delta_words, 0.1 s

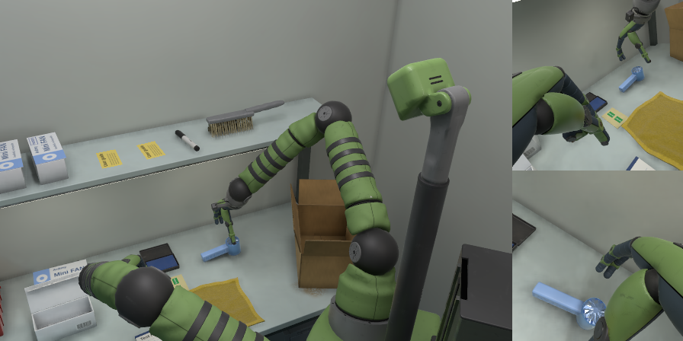R -93 1151 1437, 2 100 -4, -42 5 90, 118, tips 16 -26 141, 23 111 144, 6 108 144. L -298 1061 1068, 27 94 23, -1 25 -97, 0, tips 16 -41 145, 14 -54 147, 7 -33 80. Camera 1283, 1 53 85, 100 -1 0

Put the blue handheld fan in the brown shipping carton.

Rt500499499i500500500m500502500 L right 0t497505499i500502499m500499501
